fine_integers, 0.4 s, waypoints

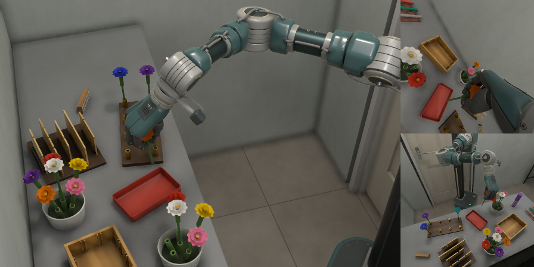R 431 -621 275, -24 -16 -96, 85 -51 -13, 8, tips 15 34 124, 21 57 126, 4 57 125, -13 52 122, -27 54 109. Base. Camera 1273 -33 1318, -63 -33 -71, -46 89 0
43114,-62137,27533,26718,15484,-4583,821,1450,3380,12446,2082,5709,12555,396,5692,12492,-1276,5193,12176,-2714,5414,10925,0,0,0

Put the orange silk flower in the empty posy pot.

55627,-54734,22379,27168,15389,-5721,497,1485,3588,12392,2069,5513,12505,396,5645,12419,-1276,5251,12175,-2704,5412,10926,3,-5,3
